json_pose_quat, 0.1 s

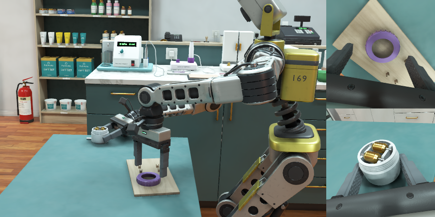R 613 161 24, 61 73 -31, 76 -65 0, 64. L 339 452 54, 0 0 -100, 85 -53 0, 96. Base. Camera 55 1449 493, 24 -94 -25, -97 -25 3
{"right": {"position": [0.613, 0.161, 0.024], "rotation": [0.249, -0.734, -0.339, -0.533], "gripper": 0.064}, "left": {"position": [0.339, 0.452, 0.054], "rotation": [0.000, -0.874, -0.486, 0.000], "gripper": 0.096}, "base": [0.000, 0.000, 0.000]}

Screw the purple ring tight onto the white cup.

{"right": {"rotation": [0.249, -0.735, -0.339, -0.533], "gripper": 0.054}, "left": {"position": [0.342, 0.453, 0.046], "gripper": 0.082}}
